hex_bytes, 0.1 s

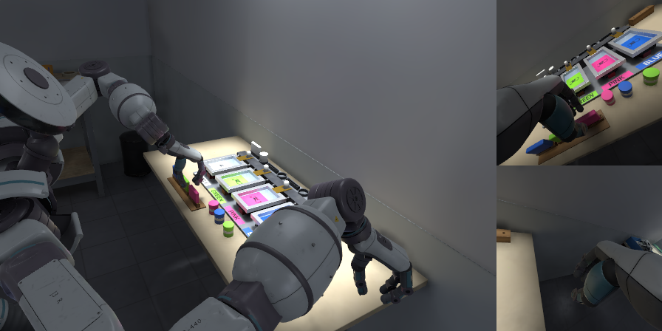R 298 581 546, 0 100 0, 97 0 -23, 26, tips 21 35 153, 34 81 154, 9 81 154. L -189 656 1107, 0 100 0, -86 0 -51, 27, tips 21 -35 153, 30 -82 154, 6 -82 154. Base. Camera 1616, 2 46 89, 100 -4 0

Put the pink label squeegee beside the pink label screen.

800800800800800800C7E80080080080080080080080080080B7E985E800800800C50800800800800800800800800800800800800
